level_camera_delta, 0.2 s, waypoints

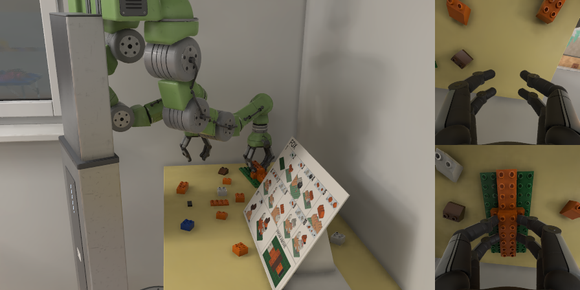R 169 609 1496, 1 100 1, -96 1 -28, 25, tips 19 -20 145, 18 21 145, -18 21 145, -18 -20 145. L -83 580 1529, 0 100 0, -96 0 -27, 42, tips 19 29 147, 18 -29 147, -18 -29 147, -18 28 146. Base. Camera 654, 0 33 94, 100 -1 0

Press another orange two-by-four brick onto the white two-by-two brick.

R499512498499500500486t500515495i500478492m500478492r500522492 L501500501500500500499t500501500i500501500m500500500r500500500 B500500500
